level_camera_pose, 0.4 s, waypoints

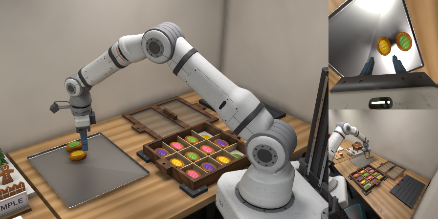R -271 804 1294, 1 100 -1, -24 1 97, 51. Base. Camera 869, 1 46 89, 100 -1 0
R432701573501600499476501597051 B500500500

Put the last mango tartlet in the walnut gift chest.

R426703573500600500465500594051
